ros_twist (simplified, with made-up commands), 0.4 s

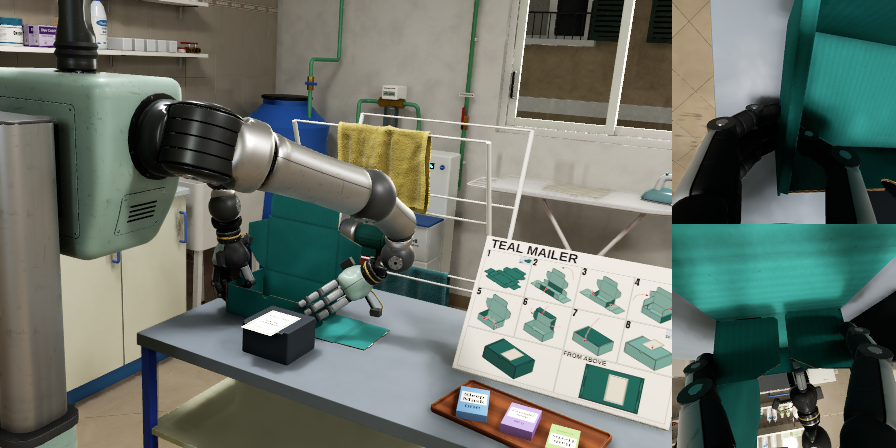R 625 -155 53, -9 76 -64, -100 -6 6, 126, tips 0 -86 138, 23 69 148, 0 82 141, -23 84 141. L 591 69 38, 13 -9 -99, 1 -100 9, 7, tips 0 12 142, 23 -12 144, 0 -13 144, -23 -14 144. Base. Camera -708 -869 639, 86 44 -25, 47 -88 5

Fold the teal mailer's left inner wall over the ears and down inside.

right_twist: {linear: {x: 0.000, y: 0.000, z: 0.000}, angular: {x: 0.00, y: 0.00, z: 0.00}}
right_gripper: {position: 0.126}
right_thumb: {thumb_x: 0.000, thumb_y: -0.007, thumb_z: -0.002}
right_index: {index_x: 0.000, index_y: 0.003, index_z: -0.002}
right_middle: {middle_x: 0.000, middle_y: 0.003, middle_z: 0.000}
right_ring: {ring_x: 0.000, ring_y: 0.004, ring_z: -0.001}
left_twist: {linear: {x: 0.000, y: 0.005, z: 0.001}, angular: {x: -0.17, y: 0.01, z: 0.00}}
left_gripper: {position: 0.000}
left_thumb: {thumb_x: 0.000, thumb_y: -0.004, thumb_z: 0.000}
left_index: {index_x: 0.000, index_y: 0.005, index_z: -0.002}
left_middle: {middle_x: 0.000, middle_y: 0.005, middle_z: -0.002}
left_ring: {ring_x: 0.000, ring_y: 0.008, ring_z: -0.003}
cmd_vel: {linear: {x: 0.000, y: 0.000}, angular: {z: 0.000}}
